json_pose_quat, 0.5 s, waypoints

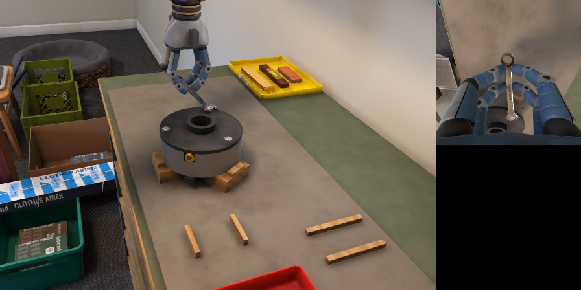R 842 384 112, -2 0 -100, 100 9 -2, 7, tips 18 -11 146, 18 12 145, -18 13 146, -18 -10 146. Base. Camera 617 -377 483, 31 77 -56, 94 -35 4
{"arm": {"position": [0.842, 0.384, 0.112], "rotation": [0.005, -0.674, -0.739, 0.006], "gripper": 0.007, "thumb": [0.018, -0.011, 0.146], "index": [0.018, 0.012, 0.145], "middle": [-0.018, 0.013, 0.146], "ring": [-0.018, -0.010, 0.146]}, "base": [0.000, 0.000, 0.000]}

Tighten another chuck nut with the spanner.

{"arm": {"position": [0.867, 0.385, 0.112], "rotation": [0.002, -0.748, -0.664, 0.002], "gripper": 0.000, "thumb": [0.019, 0.013, 0.133], "index": [0.017, -0.014, 0.132], "middle": [-0.018, -0.020, 0.126], "ring": [-0.018, 0.021, 0.127]}}
